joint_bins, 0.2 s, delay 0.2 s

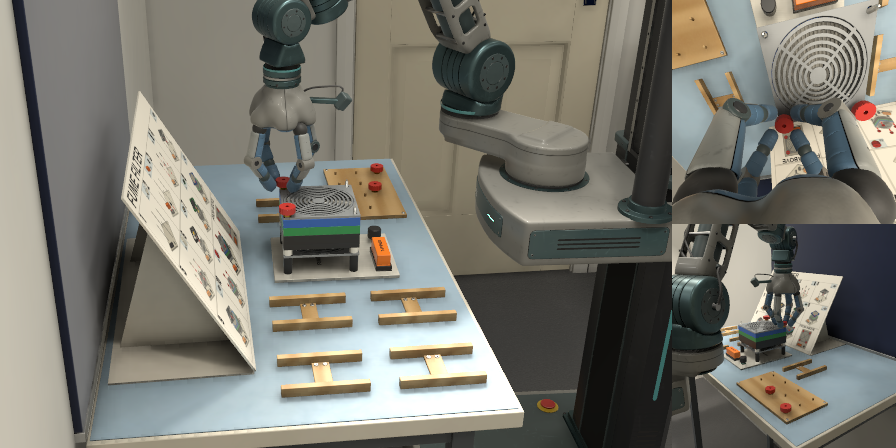R joints 47 -75 22 96 0 63 -6, 525 73 129, 0 0 -100, 82 58 0, 32, tips 0 -25 158, 25 0 157, 0 26 157, -25 0 158. Torso joints 549. Base. Camera 564 1417 696, -8 -90 -44, -100 9 1

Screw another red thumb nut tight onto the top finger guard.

138 116 134 119 130 130 36 51 128 128 128 128 128 128 128 128 128 128 128 128 127 128 128 128
